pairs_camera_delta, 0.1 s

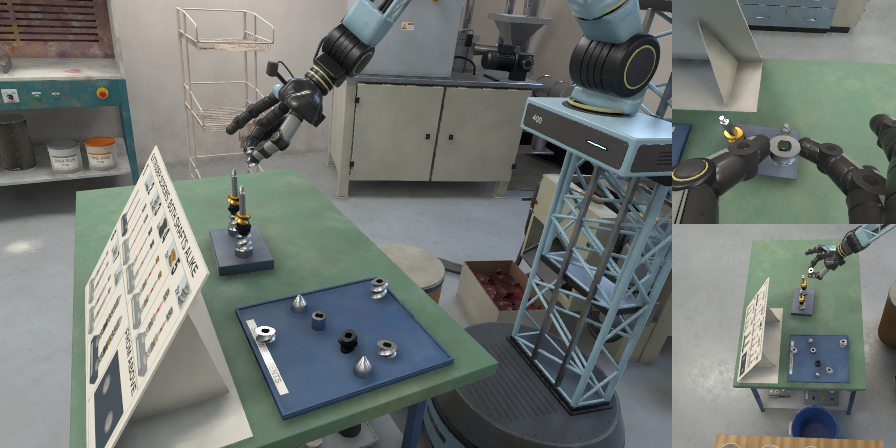R -166 -154 961, -69 72 3, -42 -43 80, 24, tips 0 -25 175, 30 94 176, 0 23 177, -30 95 176. Camera 532, 6 -89 -46

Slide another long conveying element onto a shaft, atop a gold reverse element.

position x=-21 y=+2 z=-8 rotation rx=+0.0 ry=+0.3 rz=+0.1 grip=-14 thumb thumb_x=+0 thumb_y=+17 thumb_z=-7 index index_x=+0 index_y=+1 index_z=+0 middle middle_x=+0 middle_y=-26 middle_z=-10 ring ring_x=+0 ring_y=+1 ring_z=+0
